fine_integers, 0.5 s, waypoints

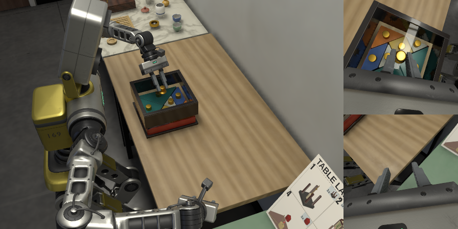R 365 -409 157, 36 61 -71, 86 -51 0, 51. L 352 166 157, 19 -61 -77, -96 -29 0, 23. Base. Camera 170 -1044 1192, 13 70 -70, 98 -22 -4
36536,-40894,15700,-22532,-12929,-9339,5069,35163,16591,15695,21100,-15625,7659,2335,0,0,0

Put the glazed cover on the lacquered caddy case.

36515,-40903,15709,-22530,-12929,-9345,5069,35195,16668,12170,21102,-15620,7666,1039,-6,-3,1
